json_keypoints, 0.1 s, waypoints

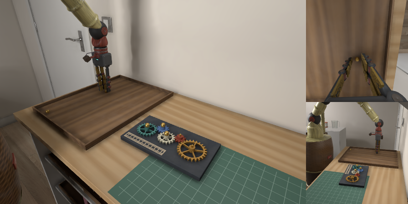R 631 236 878, 0 0 -100, -29 96 0, 32. Camera 316 -639 1277, 51 72 -48, 82 -57 0
{"arm": {"points": [631.3, 236.1, 997.5, 638.2, 210.8, 877.5, 623.2, 260.8, 877.5]}}

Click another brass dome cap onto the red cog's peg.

{"arm": {"points": [630.4, 236.2, 987.0, 637.8, 211.0, 867.1, 622.7, 261.0, 867.0]}}
